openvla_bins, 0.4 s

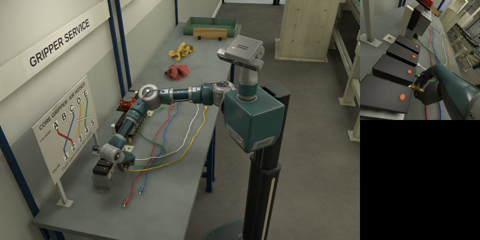R -278 241 1597, -3 80 61, 44 -53 72, 8, tips 15 33 124, 24 56 126, 6 57 125, -10 42 56, -22 42 51. Base. Camera 1164, -4 -81 -58

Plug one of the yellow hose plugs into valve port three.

122 128 128 128 129 131 0 128 128 128 128 128 128 128 128 128 128 128 128 128 128 128 128 128 128
